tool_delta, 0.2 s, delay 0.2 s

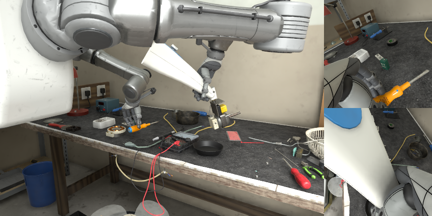R 148 157 880, -7 89 -46, -31 42 86, 3, tips 18 43 130, 25 66 133, 6 59 131, -11 66 129. L -121 325 1099, 20 97 16, 57 2 -82, 16, tips 16 -33 134, 25 -63 135, 7 -67 135, -10 -66 131. Camera 389, 0 22 98, 100 1 0

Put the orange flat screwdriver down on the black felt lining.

R501499497499498501497t491523490i499490498m501497499r500493498 L492500528500501500485t493462483i498514494m498517492r500504499
